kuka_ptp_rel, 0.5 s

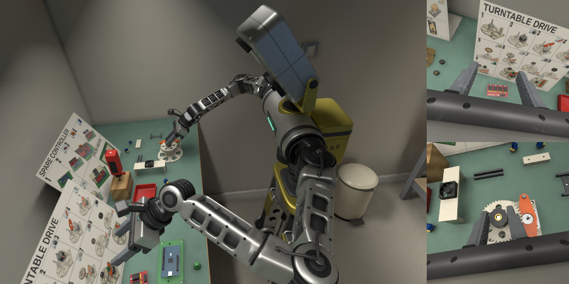R joints 27 70 -45 107 -140 42 39, 516 -353 91, 71 7 -70, 10 -100 0, 30. L joints 92 70 -77 108 -119 68 46, 556 356 327, 75 7 -66, 9 -100 0, 66. Torso joints 483. Base. Camera 330 731 902, -3 -79 -61, -100 8 -6

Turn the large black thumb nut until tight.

R: PTP_REL {A1 1.28, A2 -0.29, A3 -0.60, A4 -0.45, A5 2.08, A6 1.53, A7 -2.14}
R: GRIP(44.4)
